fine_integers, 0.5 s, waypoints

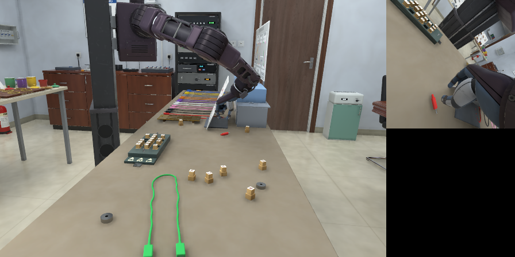R 370 -221 89, 10 17 -98, -81 59 2, 11, tips 13 23 104, 12 57 105, 5 37 62, -8 33 55, -18 32 50. Base. Camera -74 -1239 359, 28 92 -28, 96 -29 1
36998,-22080,8873,-13434,26541,1597,1124,1254,2277,10427,1238,5656,10502,543,3666,6212,-808,3338,5547,-1785,3240,5029,0,0,0

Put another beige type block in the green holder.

50668,-18195,6308,-10797,24833,2592,1111,1244,2279,10425,1218,5691,10508,537,3685,6225,-811,3357,5482,-1728,3316,4998,0,10,1
